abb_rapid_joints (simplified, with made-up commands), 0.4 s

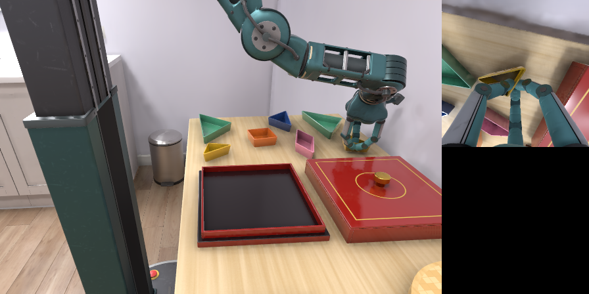R joints 8 29 51 52 -76 88, 560 44 890, 6 18 -98, -30 -93 -19, 0, tips 0 -10 152, 6 3 152, -6 4 151. Torso joints 829. Base. Camera 145 -611 1239, 6 89 -46, 100 -8 -1
MoveAbsJ [8.1,29.0,51.3,51.9,-76.1,88.4], v10, fine, tool0;
g_MoveTo 0.0;
Set_thumb [0.0,-10.4,152.5];
Set_index [5.9,3.4,151.8];
Set_middle [-6.3,3.6,151.4];
Set_torso [828.9];
Set_base [0.0,0.0,0.0];

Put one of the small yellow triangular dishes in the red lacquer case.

MoveAbsJ [9.0,34.4,53.5,48.8,-91.9,83.2], v150, fine, tool0;
g_MoveTo 10.8;
Set_thumb [0.0,9.7,141.6];
Set_index [-14.6,-7.9,136.3];
Set_middle [14.3,-8.7,136.2];
Set_base [0.1,0.0,0.0];
